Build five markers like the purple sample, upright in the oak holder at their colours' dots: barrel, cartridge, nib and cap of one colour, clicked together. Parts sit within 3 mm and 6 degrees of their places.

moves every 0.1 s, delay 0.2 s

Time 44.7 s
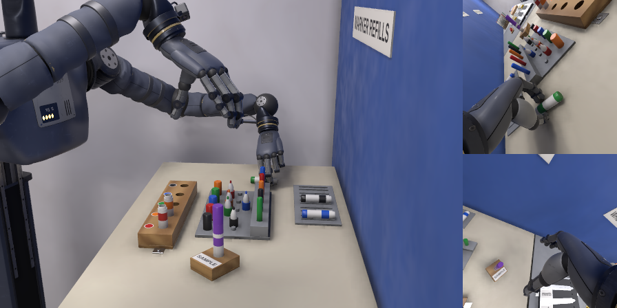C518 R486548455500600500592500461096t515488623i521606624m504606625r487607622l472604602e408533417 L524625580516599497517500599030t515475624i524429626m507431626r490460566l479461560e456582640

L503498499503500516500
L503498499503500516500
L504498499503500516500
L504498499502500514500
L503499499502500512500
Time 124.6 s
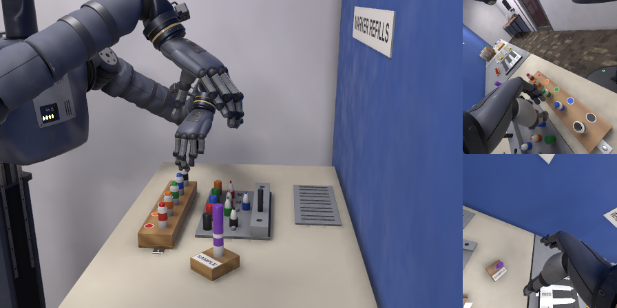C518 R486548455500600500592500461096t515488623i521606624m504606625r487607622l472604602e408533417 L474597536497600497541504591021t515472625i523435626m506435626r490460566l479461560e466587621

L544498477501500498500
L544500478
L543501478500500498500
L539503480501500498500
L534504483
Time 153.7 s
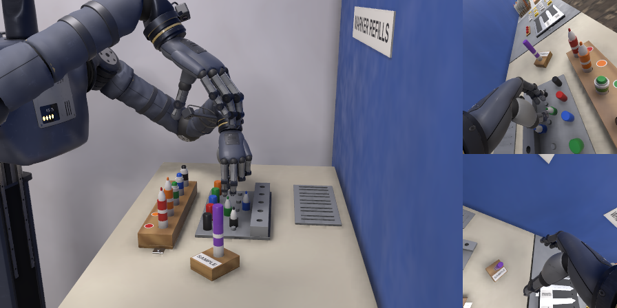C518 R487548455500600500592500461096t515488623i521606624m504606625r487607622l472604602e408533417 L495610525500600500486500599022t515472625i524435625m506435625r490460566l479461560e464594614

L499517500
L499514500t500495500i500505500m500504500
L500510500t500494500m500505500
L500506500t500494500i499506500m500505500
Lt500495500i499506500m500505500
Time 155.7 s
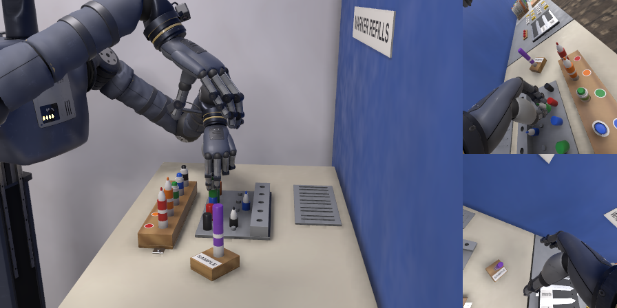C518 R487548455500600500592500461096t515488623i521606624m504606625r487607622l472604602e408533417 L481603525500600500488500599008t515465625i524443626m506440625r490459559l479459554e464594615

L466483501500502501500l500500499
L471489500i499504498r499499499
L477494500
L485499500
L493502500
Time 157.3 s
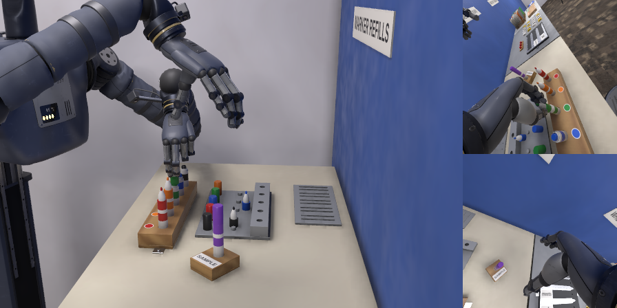C518 R486548455500600500592500461096t515488623i521606624m504606625r487607622l472604602e408533417 L462599526504600498490503599008t515465624i524443625m507441625r490458558l478459553e461596617

L500513501
L500514501
L500517501
L500520501
L501522501
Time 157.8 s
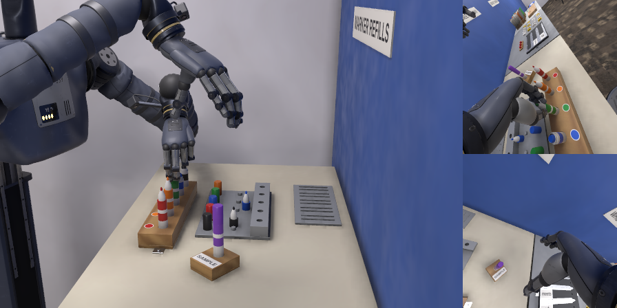C518 R486548455500600500592500461096t515488623i521606624m504606625r487607622l472604602e408533417 L462601526506600496490504599008t515466624i524444625m506442623r490458558l478459553e459597619

L501522502
hold
L501517502
L501511502
L501505502
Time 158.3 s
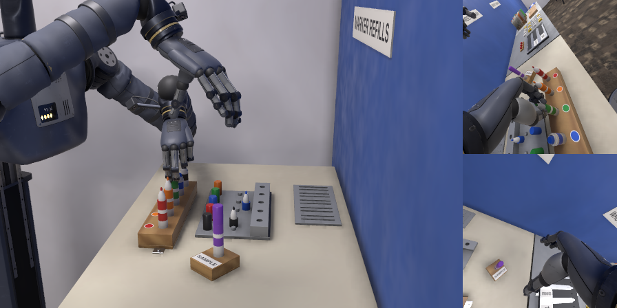C518 R486548455500600500592500461096t515488623i521606624m504606625r487607622l472604602e408534417 L462602526506600496490505599008t515466624i523444624m506442622r490458558l478459553e459597619

L501501501t501494498i500502500
L501499501t500498500i500501500m500501500
L500499501t500501500i500500499m500499499
Lt500502500i500498500m500498499
L500499500t500503500i500496500m500497500
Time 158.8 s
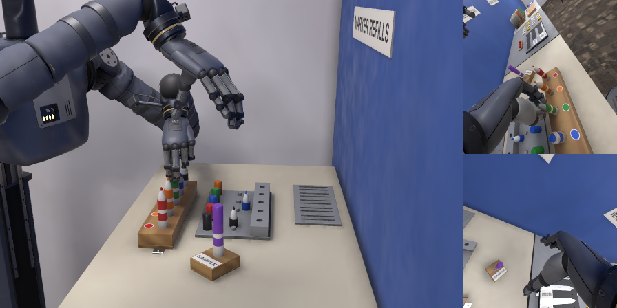C518 R487548455500600500592500461096t515488623i521606624m504606625r487607622l472604602e408533417 L463601526505600498490503599009t515467625i524444625m506442624r490458558l478459553e460596618

Lt500503500m500497500
Lt500503500i500495500m500497500r500501502l500501501
Li500496500m500498501r500501504l500501504
Li500496501m500498502r500501505
Lr500501505l500500503
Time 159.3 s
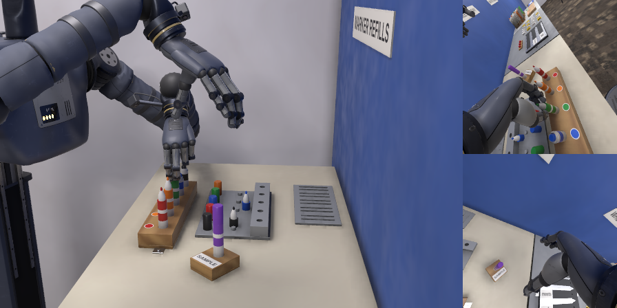C518 R487548455500600500592500461096t515488623i521606624m504606625r487607622l472604602e408533417 L463601526504600498490502599018t515471625i524438625m506437623r490458559l478460553e461596618

Lm500499501
L499499500l501500502
L499495500m500499500r500500501e501502496
L500490500r500500501
L500483500l500501501
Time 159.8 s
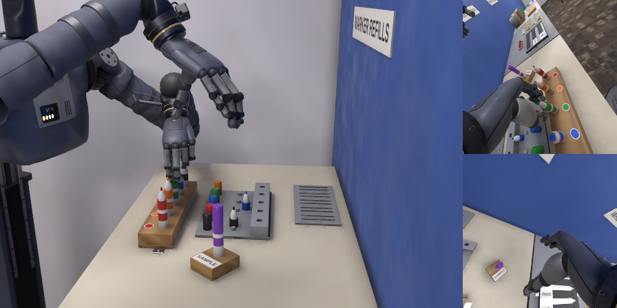C518 R487548455500600500592500461096t515488623i521606624m504606625r487607622l472604602e408533417 L462600526504600498490502599021t515471625i524435626m506435625r490460565l478460558e461596617

L501478500
L505481500500502500500
L511488501500504501500
L523497504500506501500
L534504506500509501500
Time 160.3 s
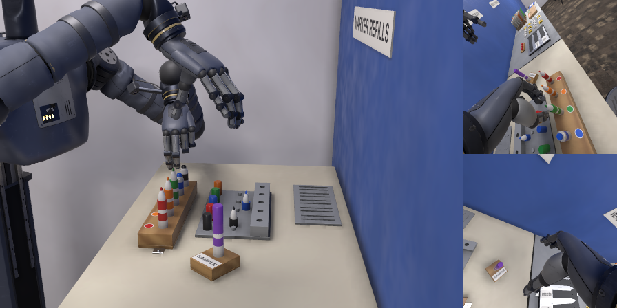C518 R486548455500600500592500461096t515488623i521606624m504606625r487607622l472604602e408533417 L464591526504600498492503600021t515471625i524435626m506435625r490460566l478461559e466592614

L542511507501512501500
L547515507501513501500
L548518507501513501500
L546519507501513501500
L541519506501512500500
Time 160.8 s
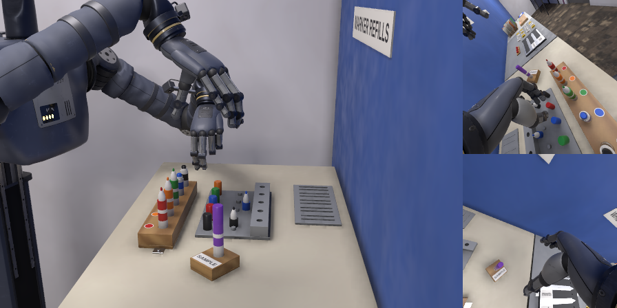C518 R487548455500600500592500461096t515488623i521606624m504606625r487607622l472604602e408533417 L484596529501600499511501599021t515471625i524435626m506435625r490460566l478461559e467589616

L536519505500511500500
L528517504500509500500
L520515503501507500500
L511512502
L505508501
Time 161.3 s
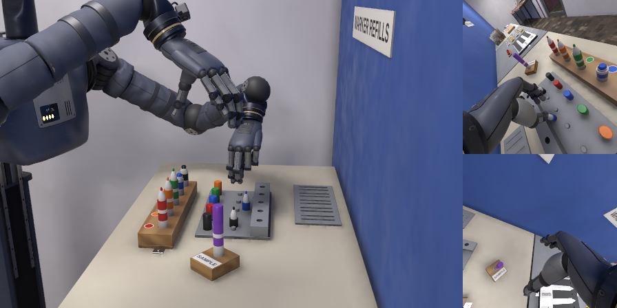C518 R487548455500600500592500461096t515488623i521606624m504606625r487607622l472604602e408533417 L504606532499600499531501595021t515471625i524435626m506435625r490460566l478461559e470587611

hold
L500501500
hold
hold
L500503500
L500507501
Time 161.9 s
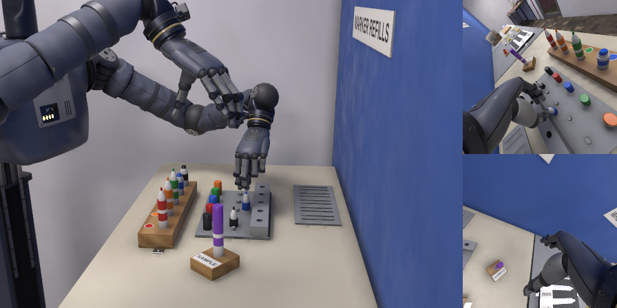C518 R487548455500600500592500461096t515488623i521606624m504606625r487607622l472604602e408533417 L506609533500600500533500595021t515471625i524435626m506435625r490460566l478461559e470588610

L500513501
L500518501
L500518500
L499514500500501499500t500495500i500505500m500504500
L499510500t500494500i500506500m500505500
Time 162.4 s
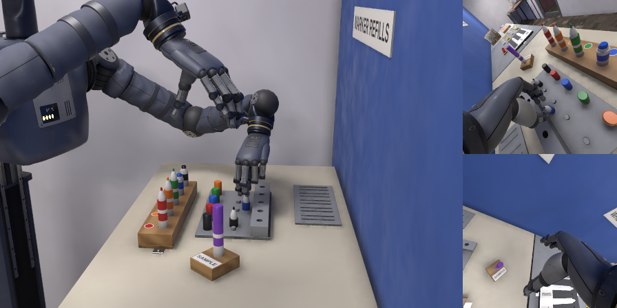C518 R487548455500600500592500461096t515488623i521606624m504606625r487607622l472604602e408533417 L506615533500600500532500595021t515471625i524435626m506435625r490460566l478461559e468590611

L500506500t500494500i500506500m500505500
Lt500494500i500506500m500505500
Lt500499500i500506500m499500500
Lt500498499i500504499m500501499
Lt501493498i499503499m500503499r500500499
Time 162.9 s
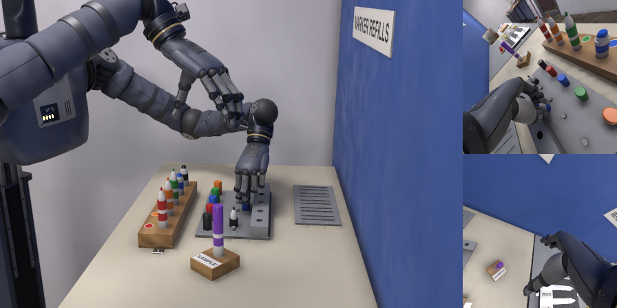C518 R486548455500600500592500461096t515488623i521606624m504606625r487607622l472604602e408533417 L506619533500600500533500594010t515466625i524443626m507440626r490460566l478461559e468591611

Lt501492498m500503499r500500497l501499498
Li499502499
Lr500500497l501500497
L500496500t501494498r500500497l500500498
L499491500l500500498
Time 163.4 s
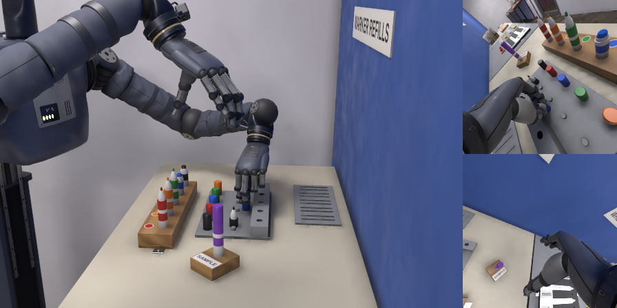C518 R486548455500600500592500461096t515488623i521606624m504606625r487607622l472604602e408533417 L506619533500600500533500594008t515465625i524443626m506439626r490460563l479460557e468591611

L495485501
L489481502r500499499l500499499
L478477504
L468476506
L461476508
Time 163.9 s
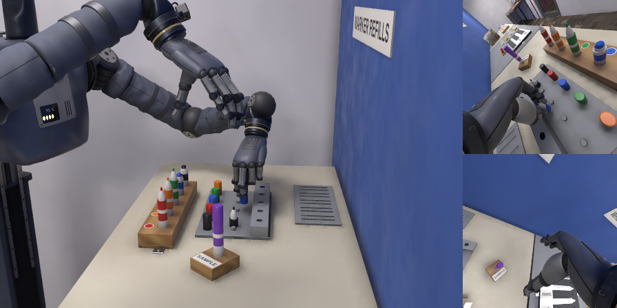C518 R487548455500600500592500461096t515488623i521606624m504606625r487607622l472604602e408533417 L503612533501600500533500594008t515464624i524443626m506439626r490459560l478460555e468590614

L458477508m500505498r500499499
L456478508500500501500t501493498i499504498l501500499
L456481508r500499498
L460484507l500500498e492502512
L465488507
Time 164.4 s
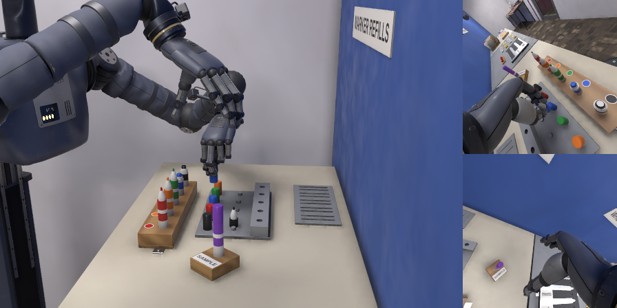C518 R487548455500600500592500461096t515488623i521606624m504606625r487607622l472604602e408533417 L481599538501600500533500594008t515464624i524444625m506439626r490458559l479459554e464588623

L471492506
L477497504
L486501502
L493503501
hold
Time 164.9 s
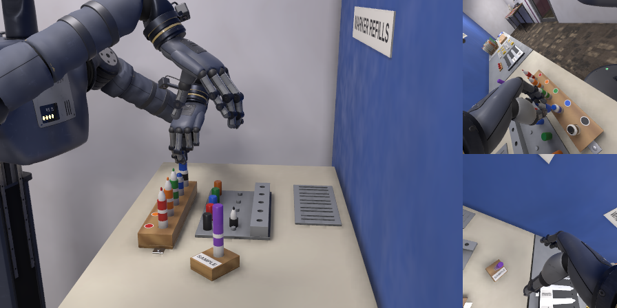C518 R486548455500600500592500461096t515488623i521606624m504606625r487607622l472604602e408533417 L465595541501600500533500594008t515464624i524443625m506439626r490458558l478459552e461589627

L500501500
hold
Lt502493498m500506497r500500499
L499500500499500500500
L499503502496500498500
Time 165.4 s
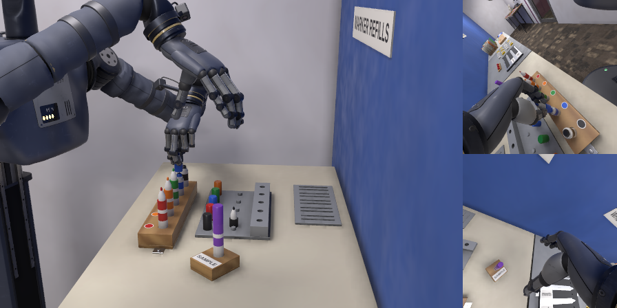C518 R487548455500600500592500461096t515488623i521606624m504606625r487607622l472604602e408533417 L464596541500600500533500594008t515464624i524443625m506439626r490458558l478459552e460589628

L499506504493500496500
L499508503494500497500
L500509501
L501508500
L500508500
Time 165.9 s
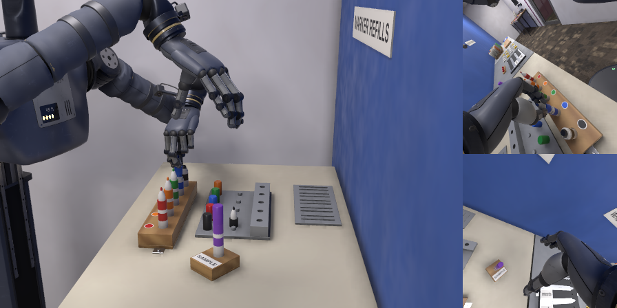C518 R486548455500600500592500461096t515488623i521606624m504606625r487607622l472604602e408533417 L463599542504600492533506594008t516465624i524444625m507440625r490458557l478459552e455590633

L499509500
L499510500
L500513500
L501517501t500492498m499504499
L502519501
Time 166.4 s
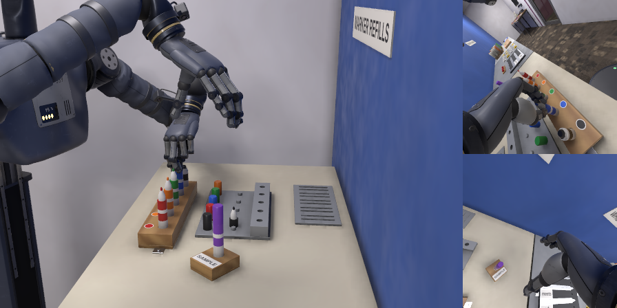C518 R486548455500600500592500461096t515488623i521606624m504606625r487607622l472604602e408533417 L463602541504600491533507594008t515464624i524444625m507440625r490458557l478459552e453591634

L502521501
L502522501
L502521501
L502516501
L502507501
